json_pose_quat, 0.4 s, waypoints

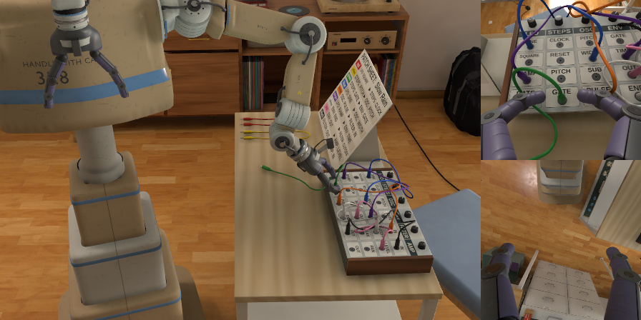R 284 11 1239, 0 0 -100, 0 100 0, 126, tips 0 -74 146, 0 74 147. L 196 637 815, 17 68 -71, 97 -26 -2, 39, tips 0 29 131, 0 -27 131. Base. Camera 1285 45 1732, -79 22 -57, 28 96 -2
{"right": {"position": [0.284, 0.011, 1.239], "rotation": [0.001, 0.000, -1.000, 0.001], "gripper": 0.126, "thumb": [0.000, -0.074, 0.146], "index": [0.000, 0.074, 0.147]}, "left": {"position": [0.196, 0.637, 0.815], "rotation": [0.237, -0.737, -0.561, -0.294], "gripper": 0.039, "thumb": [0.000, 0.029, 0.131], "index": [0.000, -0.027, 0.131]}, "base": [0.000, 0.000, 0.000]}

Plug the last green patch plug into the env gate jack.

{"left": {"position": [0.188, 0.629, 0.873], "rotation": [0.217, -0.766, -0.549, -0.253], "gripper": 0.050, "thumb": [0.000, 0.034, 0.132], "index": [0.000, -0.033, 0.132]}}
